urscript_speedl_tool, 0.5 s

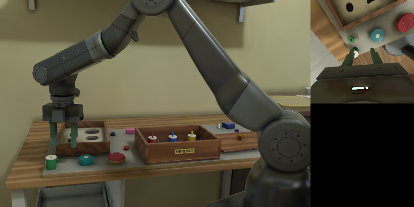R -269 329 854, 0 100 0, 100 0 -8, 50. Base. Camera 421, 1 22 98, 100 -4 0

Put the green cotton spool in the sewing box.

speedl(in_tool([-0.042, -0.056, 0.011, -0.01, -0.01, 0.03]), a=5)
rq_move(140)
set_base([0.000, 0.000, 0.000])
